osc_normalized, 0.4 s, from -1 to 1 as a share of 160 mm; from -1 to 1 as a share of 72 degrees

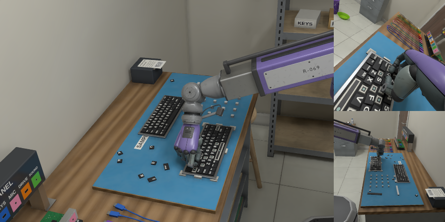R 583 22 25, -9 2 -100, 36 93 -2, 0, tips 18 35 104, 19 60 104, 7 33 70, -8 29 64, -17 31 56. Base. Camera 597 1015 872, 5 -84 -54, -100 -1 -8

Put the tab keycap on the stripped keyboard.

[0.079, 0.026, 0.069, -0.001, -0.004, -0.057, 0.81, -0.003, -0.050, 0.002, -0.010, 0.052, 0.007, 0.000, 0.013, 0.060, -0.001, 0.006, 0.050, -0.008, -0.004, 0.054, 0.000, 0.000, 0.000]
